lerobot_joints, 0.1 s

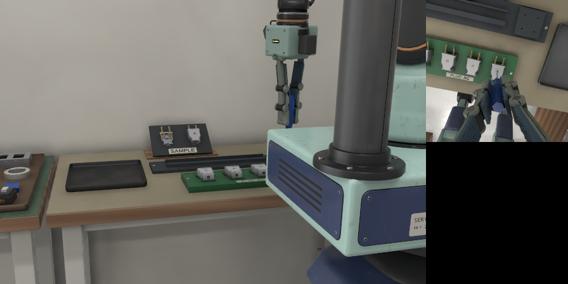R joints -44 24 -51 124 28 42 -52, 420 -7 991, 2 -1 -100, 45 -89 2, 16. Torso joints 409. Base. Camera -486 393 1179, 94 -24 -25, -25 -97 1
{"j1.pos": -43.6, "j2.pos": 24.3, "j3.pos": -51.2, "j4.pos": 123.9, "j5.pos": 27.6, "j6.pos": 42.5, "j7.pos": -52.5, "grip.pos": 12, "t1.pos": 408.8, "forward.pos": 0.0, "left.pos": 0.0, "turn_left.pos": 0.0}

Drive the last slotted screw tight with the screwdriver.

{"j1.pos": -37.3, "j2.pos": 21.3, "j3.pos": -43.6, "j4.pos": 124.3, "j5.pos": 22.8, "j6.pos": 40.9, "j7.pos": -78.4, "grip.pos": 0, "t1.pos": 408.6, "forward.pos": 0.0, "left.pos": 0.0, "turn_left.pos": 0.0}
